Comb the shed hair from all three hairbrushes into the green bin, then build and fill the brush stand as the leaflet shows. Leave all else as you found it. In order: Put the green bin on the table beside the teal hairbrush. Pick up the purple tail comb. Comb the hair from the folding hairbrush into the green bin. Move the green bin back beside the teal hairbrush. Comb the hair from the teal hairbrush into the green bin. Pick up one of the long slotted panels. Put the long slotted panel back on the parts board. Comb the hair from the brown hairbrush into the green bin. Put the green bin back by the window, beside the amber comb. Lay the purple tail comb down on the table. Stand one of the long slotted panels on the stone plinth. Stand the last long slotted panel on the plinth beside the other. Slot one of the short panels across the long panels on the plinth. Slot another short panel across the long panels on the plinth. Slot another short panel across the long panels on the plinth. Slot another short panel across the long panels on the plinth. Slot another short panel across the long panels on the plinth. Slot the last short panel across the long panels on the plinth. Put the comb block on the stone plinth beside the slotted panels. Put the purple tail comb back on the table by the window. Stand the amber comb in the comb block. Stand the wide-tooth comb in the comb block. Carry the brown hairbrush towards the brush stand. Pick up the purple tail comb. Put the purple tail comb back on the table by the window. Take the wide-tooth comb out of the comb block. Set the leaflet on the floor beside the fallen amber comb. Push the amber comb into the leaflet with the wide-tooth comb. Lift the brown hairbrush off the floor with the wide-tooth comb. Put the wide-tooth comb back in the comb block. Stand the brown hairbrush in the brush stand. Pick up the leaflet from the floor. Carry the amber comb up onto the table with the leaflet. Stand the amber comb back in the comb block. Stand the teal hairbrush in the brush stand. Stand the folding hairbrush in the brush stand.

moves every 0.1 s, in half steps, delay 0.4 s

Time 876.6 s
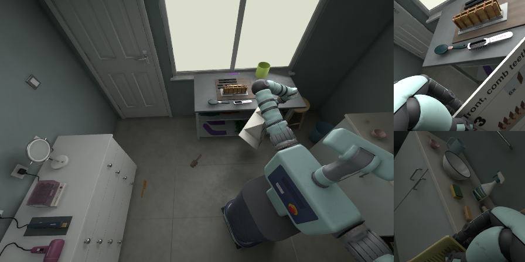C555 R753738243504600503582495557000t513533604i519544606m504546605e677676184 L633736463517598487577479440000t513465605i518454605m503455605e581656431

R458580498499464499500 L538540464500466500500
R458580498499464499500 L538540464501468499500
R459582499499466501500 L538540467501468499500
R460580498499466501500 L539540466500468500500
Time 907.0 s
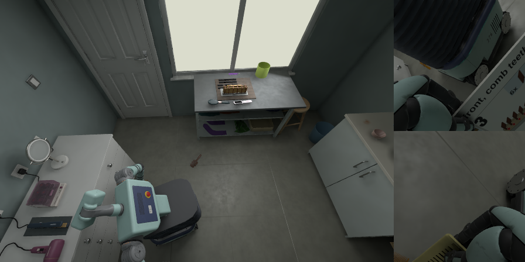C555 R344964387466594499594534502000t513534604i517545606m504546605e355845393 L382895186500598479497479402000t513465605i518454606m503454606e426792170

R494490500
R489486500
R487484501
R486486508
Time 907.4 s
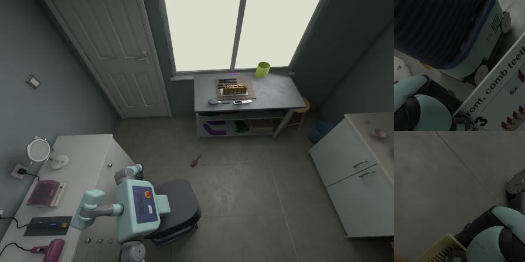C555 R344964387466594499594534502000t513534605i517545606m504546605e355845393 L382895186500598479497479402000t513465605i518454606m503454606e426792170

R484490515
R482494520
R483496522
R486498518502500499500
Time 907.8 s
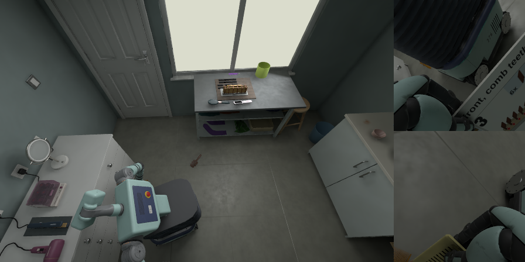C555 R342962387466594499594534502000t513534605i517545606m504546605e355844396 L382895186500598479497479402000t513465605i518454606m503454606e426792170

R490498512
hold
hold
R500498500
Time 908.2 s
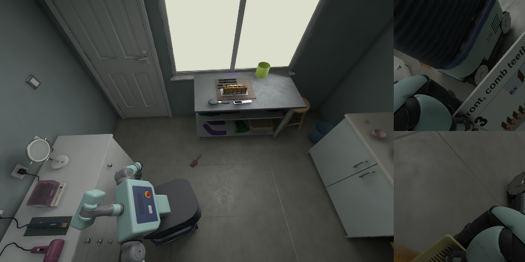C555 R338961391466594499594534502000t513534605i517545606m504546605e353843397 L382895186500598479497479402000t513465605i518454606m503455606e426792170

Rt500509496i500492496
R501498502
R501498508501502502500
R501500515
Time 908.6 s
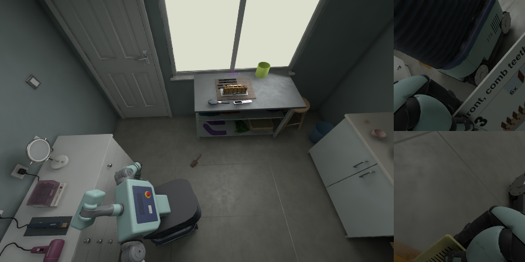C555 R337961392466594499594534502000t513534605i517545606m504546605e352843397 L382895186500598479497479402000t513465605i518454606m503455606e426792170

R503506514498500501500 Li499509496m501506497
R505510509
R510510505
R516508502
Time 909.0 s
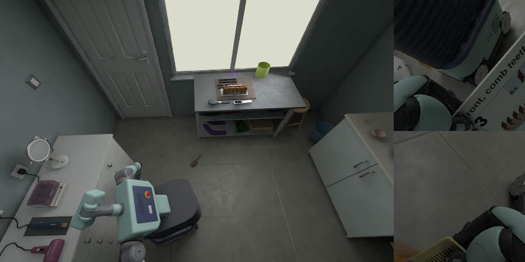C555 R337961393466594500594534502000t512533604i518544605m504546605e352843397 L382895186500598479497479402000t513465605i518454606m503455606e426792170

R520504501
R524500501
R526498501
R528498500t502510497i499494498
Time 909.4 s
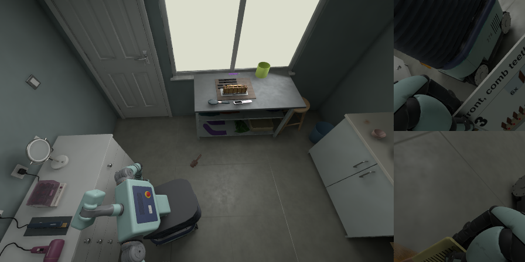C555 R338963395465594499594535501000t512533604i518544605m504546605e352844395 L382895186500598479497479402000t513465605i519454605m503455606e426792170

R525498499
R526498501
R526498501
R526498501
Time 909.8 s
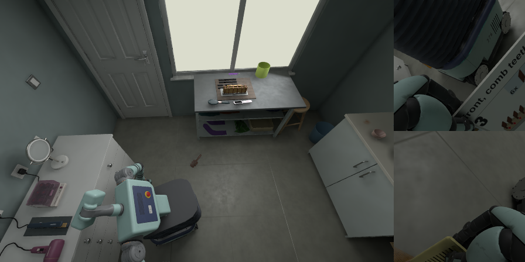C555 R343964396465594499594535501000t512533604i518544605m504546605e354844395 L382895186500598479497479402000t513465605i519454605m503455606e426792170

R522498502
R515498501
R508498499
hold
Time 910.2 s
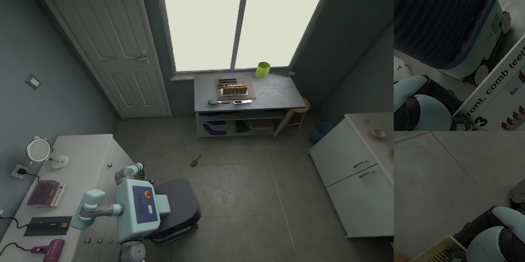C555 R349964395465594499594535501000t512534604i518545605m504546605e358844396 L382895186500598479497479402000t513465605i519454605m503455606e426792170

hold
hold
R507498502
R515498501
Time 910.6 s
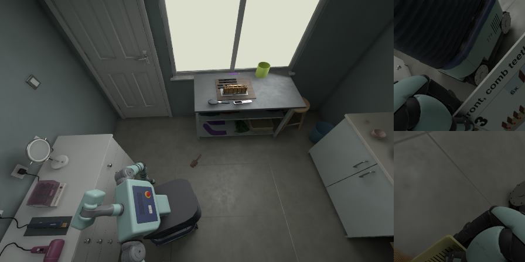C555 R352964396465594499594535501000t513534604i518545605m504546605e360843396 L382895186500598479497479402000t513465605i519454605m503455606e426792170

R522498500
R524498501
R523498500
R523498500
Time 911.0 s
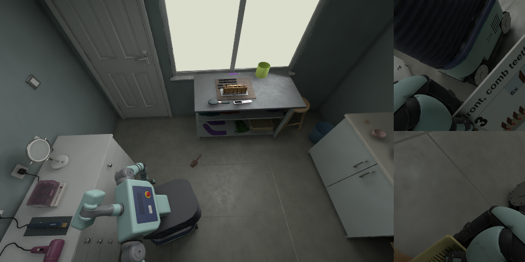C555 R353964396465594499594535501000t513534604i518545605m504546605e360843396 L382895186500598479497479402000t513465605i519454605m503455606e426792170

R524498501
R522496500
R508490499
R496484500
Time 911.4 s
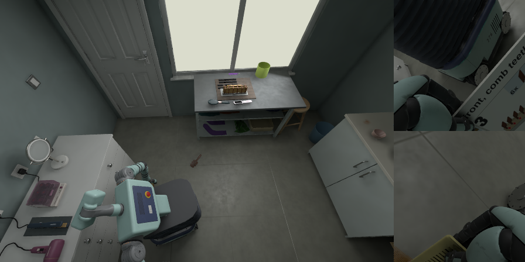C555 R358964396465594499594535501000t513534604i518545605m504546605e362843396 L382895186500598479497479402000t513465605i519454605m503455606e426792170

R492478501
R492472501
R496464500e514474527
R499460503
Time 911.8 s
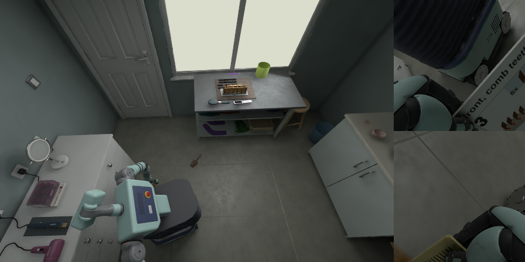C555 R361963396465594499594535501000t513534604i518545605m504546605e365842397 L382895186500598479497479402000t513465605i519454605m503455606e426792170

R500464500
R500472500
R500484500
hold
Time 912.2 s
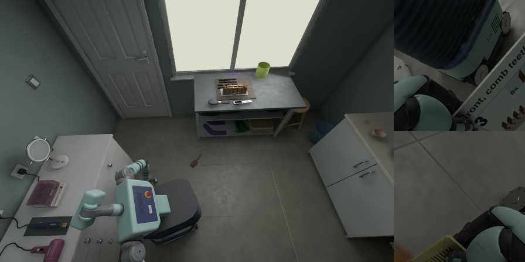C555 R360958396466594500594534502000t513534604i518545605m504546605e366837403 L382895186500598479497479402000t513465605i519454605m503455606e426792170

hold
R497510499
R494524496
R494532496
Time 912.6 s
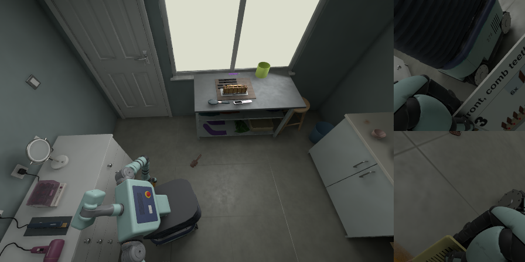C555 R360951396466594500594534502000t513534604i518545605m504546605e368833407 L382895186500598479497479402000t513465605i519454605m503455606e426792170

R492534497
R495532498
R499526496
R502518499
